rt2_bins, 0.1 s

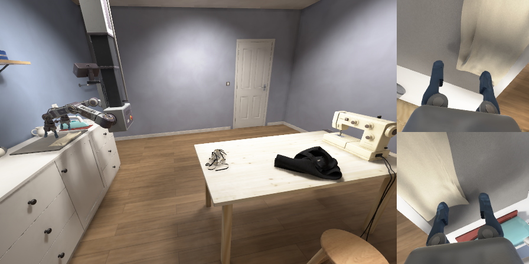R 574 -122 195, 24 -1 -97, 97 -8 24, 57. L 559 108 200, 20 0 -98, -98 1 -20, 68. Base. Camera -512 1576 675, -15 -92 -36, -98 17 -4

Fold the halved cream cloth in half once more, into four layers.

0 119 128 132 130 134 116 13 118 129 133 128 136 128 0 128 128 128
